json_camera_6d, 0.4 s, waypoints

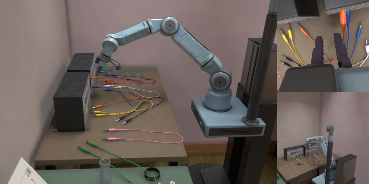R -228 -105 1576, -42 84 35, -8 -42 90, 20. Base. Camera 748, 1 -90 -43
{"arm": {"position": [-0.228, -0.105, 1.576], "rotation": [-0.905, -0.347, -0.248, -0.084, -0.424, 0.902], "gripper": 0.020}, "base": [0.000, 0.000, 0.000]}

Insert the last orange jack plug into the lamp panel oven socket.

{"arm": {"position": [-0.166, -0.078, 1.532], "rotation": [-0.794, -0.203, -0.572, -0.475, -0.380, 0.794], "gripper": 0.020}, "base": [0.000, 0.000, 0.000]}
